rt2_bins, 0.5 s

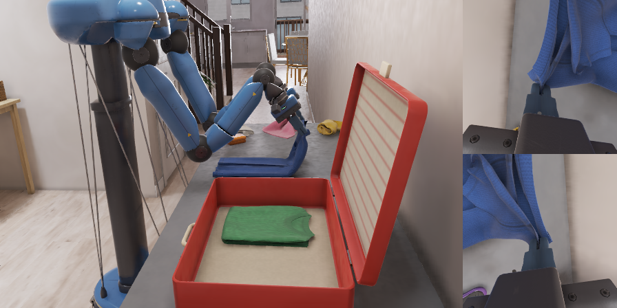R 590 -83 174, 59 0 -81, 81 0 59, 3. L 590 76 173, 58 -1 -81, -81 0 -58, 4. Base. Camera 520 -1488 574, -12 94 -32, 99 11 -4

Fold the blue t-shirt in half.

0 128 128 128 128 128 128 253 128 128 128 129 128 128 251 38 130 128
